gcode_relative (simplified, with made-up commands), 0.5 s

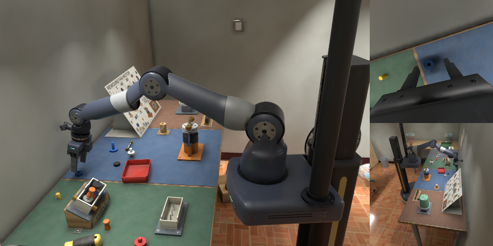R 742 -202 45, 24 -5 -97, -18 -98 0, 64. Base. Camera 309 860 668, 0 -92 -40, -100 2 -5

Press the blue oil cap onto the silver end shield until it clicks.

G91 G1 X-1.1 Y9.0 Z-26.1 A0.0 B0.0 C0.0 S48.7
